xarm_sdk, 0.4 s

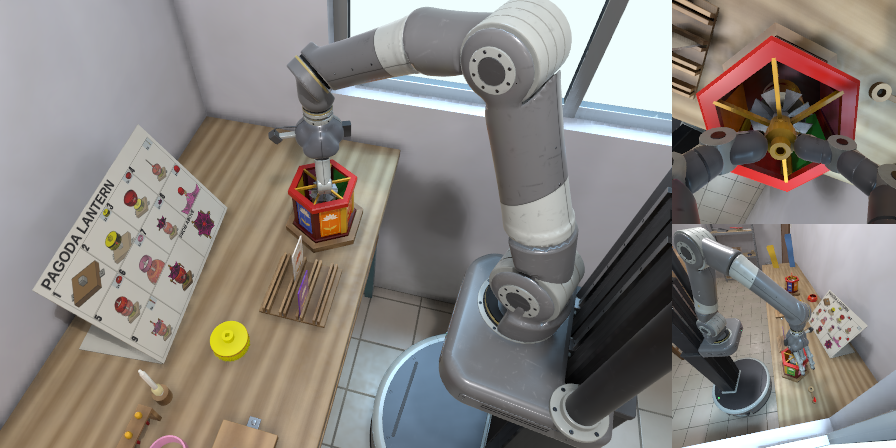R 524 -164 160, 0 0 -100, 48 -88 0, 20, tips 0 -25 157, 30 112 166, 0 18 160, -30 111 167. Base. Camera 190 511 970, 25 -55 -79, -92 -38 -2
arm.set_servo_cartesian([524.0, -164.3, 160.4, -180.0, 0.0, 28.9])
arm.set_gripper_position(113)
arm.move_thumb(0.0, -25.4, 157.5)
arm.move_index(30.3, 111.8, 166.4)
arm.move_middle(0.0, 18.2, 159.9)
arm.move_ring(-30.3, 111.0, 167.3)
base.move(0.0, 0.0, 0.0)

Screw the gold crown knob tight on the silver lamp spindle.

arm.set_servo_cartesian([521.6, -163.6, 159.3, -180.0, -0.1, -18.4])
arm.set_gripper_position(28)
arm.move_thumb(0.0, -22.4, 156.4)
arm.move_index(30.3, 111.5, 166.6)
arm.move_middle(0.0, 13.6, 158.2)
